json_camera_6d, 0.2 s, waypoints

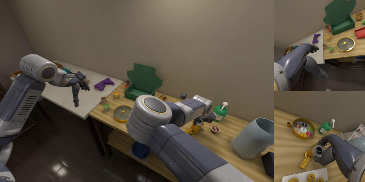R 350 173 663, 0 78 63, 85 -33 41, 38, tips 15 19 124, 24 73 125, 6 73 125, -10 41 57, -22 41 52. L -263 24 563, 0 78 63, -9 62 -78, 96, tips 15 12 123, 21 -106 124, 4 -106 125, -13 -107 122, -28 -104 102. Base. Camera 1389, 0 -78 -63
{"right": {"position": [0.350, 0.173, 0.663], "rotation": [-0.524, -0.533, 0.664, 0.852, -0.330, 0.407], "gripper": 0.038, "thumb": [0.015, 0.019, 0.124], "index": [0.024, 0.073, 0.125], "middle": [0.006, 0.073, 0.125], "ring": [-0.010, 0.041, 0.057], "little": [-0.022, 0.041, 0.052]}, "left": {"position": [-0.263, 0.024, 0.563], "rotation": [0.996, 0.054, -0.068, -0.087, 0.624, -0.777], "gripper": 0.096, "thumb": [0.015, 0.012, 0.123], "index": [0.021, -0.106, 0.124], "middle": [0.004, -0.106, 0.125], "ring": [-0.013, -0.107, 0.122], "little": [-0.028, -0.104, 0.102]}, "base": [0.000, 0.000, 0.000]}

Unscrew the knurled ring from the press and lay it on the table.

{"right": {"position": [0.349, 0.180, 0.665], "rotation": [-0.690, -0.449, 0.569, 0.724, -0.427, 0.542], "gripper": 0.023, "thumb": [0.018, 0.055, 0.112], "index": [0.021, 0.054, 0.120], "middle": [0.006, 0.056, 0.120], "ring": [-0.010, 0.043, 0.056], "little": [-0.021, 0.041, 0.051]}, "left": {"position": [-0.263, 0.024, 0.563], "rotation": [0.996, 0.055, -0.067, -0.086, 0.624, -0.776], "gripper": 0.096, "thumb": [0.015, 0.012, 0.123], "index": [0.021, -0.106, 0.124], "middle": [0.004, -0.106, 0.125], "ring": [-0.013, -0.107, 0.122], "little": [-0.028, -0.104, 0.102]}, "base": [0.000, 0.000, 0.000]}
